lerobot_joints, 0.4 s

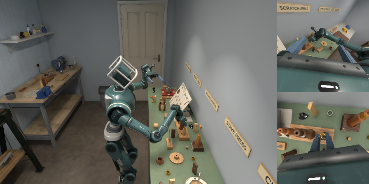R joints 60 15 -54 87 -141 88 33, 588 -37 155, 47 16 -87, 33 -94 1, 19. L joints 61 53 -2 135 -80 81 27, 348 153 481, 53 -77 -35, -79 -60 12, 110. Torso joints 462. Base. Camera 254 -1254 1076, -5 89 -45, 100 4 -2
{"right_j1.pos": 59.6, "right_j2.pos": 15.2, "right_j3.pos": -54.0, "right_j4.pos": 87.3, "right_j5.pos": -140.5, "right_j6.pos": 87.6, "right_j7.pos": 33.1, "right_grip.pos": 17, "left_j1.pos": 60.7, "left_j2.pos": 53.1, "left_j3.pos": -2.4, "left_j4.pos": 134.7, "left_j5.pos": -80.0, "left_j6.pos": 80.8, "left_j7.pos": 27.1, "left_grip.pos": 100, "t1.pos": 461.9, "forward.pos": 0.0, "left.pos": 0.0, "turn_left.pos": 0.0}

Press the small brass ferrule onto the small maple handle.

{"right_j1.pos": 58.7, "right_j2.pos": 15.3, "right_j3.pos": -54.2, "right_j4.pos": 86.3, "right_j5.pos": -140.4, "right_j6.pos": 85.7, "right_j7.pos": 32.0, "right_grip.pos": 0, "left_j1.pos": 60.7, "left_j2.pos": 53.0, "left_j3.pos": -2.4, "left_j4.pos": 134.7, "left_j5.pos": -80.0, "left_j6.pos": 80.8, "left_j7.pos": 27.0, "left_grip.pos": 100, "t1.pos": 461.9, "forward.pos": 0.0, "left.pos": 0.0, "turn_left.pos": 0.0}
